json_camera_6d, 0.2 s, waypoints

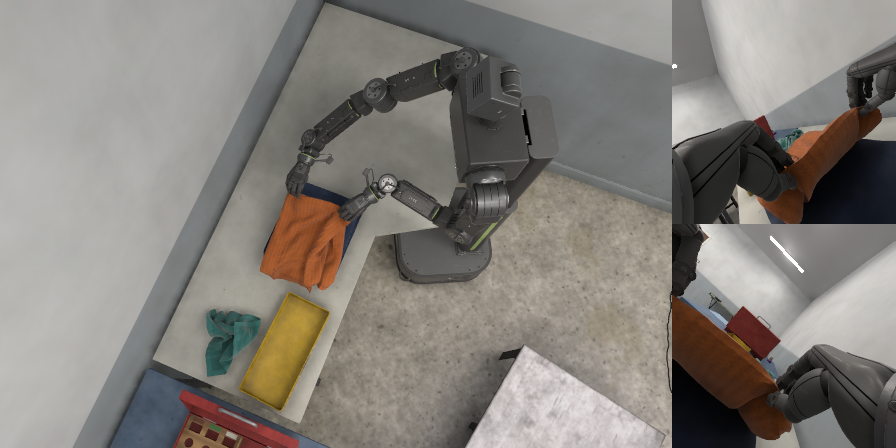R -140 -105 1983, -23 79 57, -32 49 -81, 0, tips 18 29 103, 19 42 106, 3 38 106, -11 38 102, -23 39 92. L 17 -41 1959, -54 39 75, 61 -43 67, 2, tips 9 -26 104, 18 -40 105, 3 -41 107, -11 -40 103, -23 -39 92. Base. Camera 2825, -3 -28 -96
{"right": {"position": [-0.140, -0.105, 1.983], "rotation": [0.919, 0.371, -0.134, -0.317, 0.493, -0.810], "gripper": 0.000, "thumb": [0.018, 0.029, 0.103], "index": [0.019, 0.042, 0.106], "middle": [0.003, 0.038, 0.106], "ring": [-0.011, 0.038, 0.102], "little": [-0.023, 0.039, 0.092]}, "left": {"position": [0.017, -0.041, 1.959], "rotation": [-0.580, -0.815, 0.003, 0.609, -0.431, 0.666], "gripper": 0.002, "thumb": [0.009, -0.026, 0.104], "index": [0.018, -0.040, 0.105], "middle": [0.003, -0.041, 0.107], "ring": [-0.011, -0.040, 0.103], "little": [-0.023, -0.039, 0.092]}, "base": [0.000, 0.000, 0.000]}

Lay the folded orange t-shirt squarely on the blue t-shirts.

{"right": {"position": [-0.128, -0.126, 2.018], "rotation": [0.907, 0.397, -0.141, -0.326, 0.451, -0.831], "gripper": 0.000, "thumb": [0.019, 0.066, 0.081], "index": [0.014, 0.017, 0.091], "middle": [0.005, 0.026, 0.098], "ring": [-0.011, 0.038, 0.102], "little": [-0.023, 0.039, 0.092]}, "left": {"position": [0.031, -0.061, 1.994], "rotation": [-0.581, -0.814, 0.000, 0.615, -0.438, 0.656], "gripper": 0.001, "thumb": [0.018, -0.066, 0.081], "index": [0.014, -0.017, 0.091], "middle": [0.004, -0.027, 0.098], "ring": [-0.010, -0.038, 0.102], "little": [-0.023, -0.039, 0.092]}, "base": [0.000, 0.000, 0.000]}
